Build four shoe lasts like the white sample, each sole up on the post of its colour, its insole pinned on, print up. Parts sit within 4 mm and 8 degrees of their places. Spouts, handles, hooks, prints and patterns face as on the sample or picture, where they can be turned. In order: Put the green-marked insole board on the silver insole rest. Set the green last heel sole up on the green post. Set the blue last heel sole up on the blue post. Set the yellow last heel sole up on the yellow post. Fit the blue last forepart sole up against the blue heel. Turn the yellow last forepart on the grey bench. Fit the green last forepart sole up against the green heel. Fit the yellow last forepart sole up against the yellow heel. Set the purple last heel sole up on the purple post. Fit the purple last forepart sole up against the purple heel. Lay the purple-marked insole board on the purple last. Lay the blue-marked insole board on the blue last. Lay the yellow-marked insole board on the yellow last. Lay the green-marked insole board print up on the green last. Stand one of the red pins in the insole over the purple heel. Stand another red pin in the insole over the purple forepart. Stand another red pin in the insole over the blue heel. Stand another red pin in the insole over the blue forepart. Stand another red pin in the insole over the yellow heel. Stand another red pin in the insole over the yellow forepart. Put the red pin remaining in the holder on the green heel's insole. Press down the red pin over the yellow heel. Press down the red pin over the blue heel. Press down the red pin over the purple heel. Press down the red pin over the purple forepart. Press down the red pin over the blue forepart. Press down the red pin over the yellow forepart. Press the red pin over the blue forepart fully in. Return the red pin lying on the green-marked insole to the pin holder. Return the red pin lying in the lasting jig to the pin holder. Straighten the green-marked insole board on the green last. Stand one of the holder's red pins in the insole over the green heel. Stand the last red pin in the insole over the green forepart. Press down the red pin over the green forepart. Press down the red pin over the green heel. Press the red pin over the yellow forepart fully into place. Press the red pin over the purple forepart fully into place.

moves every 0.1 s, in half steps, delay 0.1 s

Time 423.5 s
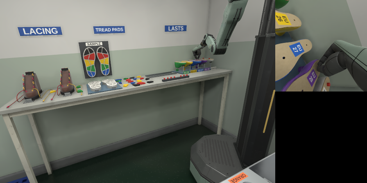C518 R674543658526591531437491577000t519547648i522565651m508553589r487548580e666515538

Rt501506499i501495498m500500496r500500497
Rm500500497r500501497
Rm500500498
Rt501505498m500500498r500500498
R499492502m500500498r500500498
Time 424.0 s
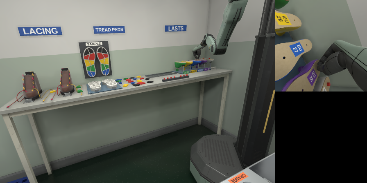C518 R674542657526591531437492577000t519549648i522564650m508553585r487549575e666515538

R500480500m500500497r500500497
R500468500m500500497r500501497
R501462498t501506499i501494498
R497464485t501503499i501496498m501500500r500500501
R491472466t500496500i499503500m500500504r500499504
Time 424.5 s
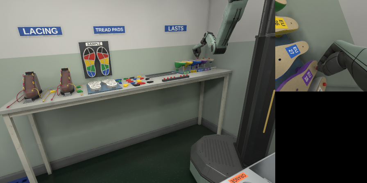C518 R674536657526591531437492577000t519550648i522564650m508553581r487550572e666514540

R486482445t500489500i498510500m500500507r500499507
R484490431t500488501i498511501m499500507r500499506
R483496425i499508500m500500503
R481496425m500500502
R481496425
